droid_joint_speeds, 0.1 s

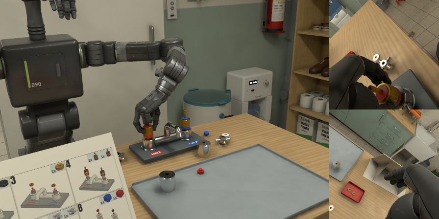R joints 138 4 -76 66 -89 106 -118, 437 39 1340, 0 0 -100, 100 0 0, 96, tips 15 -12 123, 21 106 124, 4 106 125, -13 107 122, -28 104 102. L joints 98 60 -96 90 126 -71 -69, 465 258 942, 1 0 -100, 4 100 0, 26, tips 14 -26 124, 24 -66 125, 6 -67 125, -10 -43 56, -22 -42 51. Torso joints 265. Camera 1453 -177 1402, -84 43 -34, 46 88 -4

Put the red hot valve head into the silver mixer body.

[0.00, -0.01, 0.00, 0.00, 0.00, 0.00, 0.00, 0.00, 0.000, 0.000, 0.000, 0.000, 0.000, 0.000, 0.000, 0.000, 0.000, 0.000, 0.000, 0.000, 0.000, 0.000, 0.000, -0.04, -0.12, 0.05, -0.15, 0.01, -0.26, -0.34, 0.88, -0.020, 0.144, 0.055, 0.011, -0.074, 0.021, 0.001, -0.079, 0.030, 0.000, 0.000, 0.000, 0.000, 0.000, 0.000, 0.000]
